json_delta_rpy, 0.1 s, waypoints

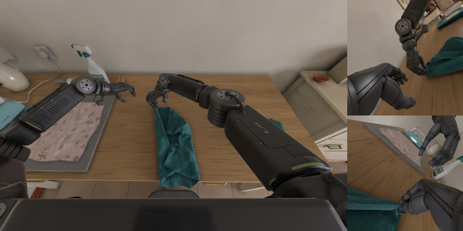R 583 112 852, -1 -5 -100, 14 99 -5, 0, tips 11 36 104, 19 41 105, 3 42 107, -11 38 102, -23 40 92. L 569 227 937, 15 -20 -97, -60 76 -25, 40, tips 12 -13 104, 18 -66 106, 3 -66 106, -10 -66 102, -23 -67 91. Base. Head 0 54. Camera 127 2 1403, 58 0 -82, 0 -100 0

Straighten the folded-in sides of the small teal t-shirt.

{"right": {"position": {"x": 3.1, "y": -7.0, "z": -3.4}, "rotation": {"roll": 3.6, "pitch": -0.7, "yaw": 0.9}, "thumb": {"thumb_x": 7.0, "thumb_y": 35.1, "thumb_z": -22.6}, "index": {"index_x": -4.0, "index_y": -20.9, "index_z": -11.7}, "middle": {"middle_x": 1.6, "middle_y": -14.1, "middle_z": -8.2}, "ring": {"ring_x": 0.1, "ring_y": 0.7, "ring_z": -0.1}, "little": {"little_x": 0.1, "little_y": 0.0, "little_z": 0.0}}, "left": {"position": {"x": -0.5, "y": -0.7, "z": 0.3}, "rotation": {"roll": -0.1, "pitch": 0.1, "yaw": 0.1}, "thumb": {"thumb_x": 0.1, "thumb_y": 0.2, "thumb_z": 0.0}, "index": {"index_x": 0.0, "index_y": -0.1, "index_z": 0.0}, "middle": {"middle_x": 0.0, "middle_y": -0.4, "middle_z": 0.2}, "ring": {"ring_x": 0.0, "ring_y": -0.1, "ring_z": 0.0}, "little": {"little_x": 0.1, "little_y": -0.2, "little_z": 0.0}}, "base": {"forward": 0.2, "left": -0.1, "turn_left": 0.0}, "head": {"pan": -0.5, "tilt": -0.1}}
